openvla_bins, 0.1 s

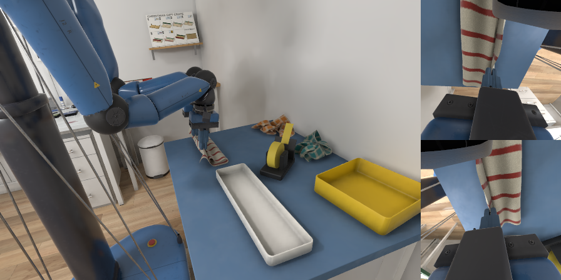R -27 19 769, -4 92 38, 96 -7 28, 2. L -65 -33 889, -4 92 38, -96 8 -28, 2. Base. Camera 397, -10 -90 -42

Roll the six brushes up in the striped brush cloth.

132 126 128 126 127 131 0 132 126 128 128 126 132 0 128 128 128
